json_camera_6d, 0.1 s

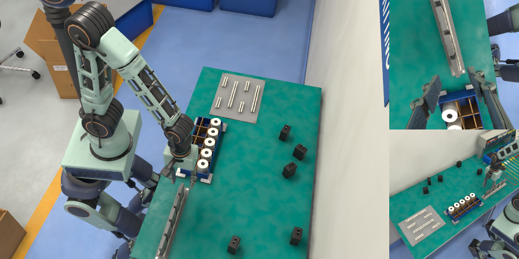R -40 171 1256, 1 62 79, -96 -20 17, 54. Base. Camera 2000, 0 -62 -79
{"arm": {"position": [-0.040, 0.171, 1.256], "rotation": [-0.263, 0.761, -0.593, -0.965, -0.201, 0.169], "gripper": 0.054}, "base": [0.000, 0.000, 0.000]}

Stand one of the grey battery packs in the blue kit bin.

{"arm": {"position": [-0.046, 0.177, 1.252], "rotation": [-0.263, 0.756, -0.600, -0.965, -0.203, 0.167], "gripper": 0.054}, "base": [0.000, 0.000, 0.000]}
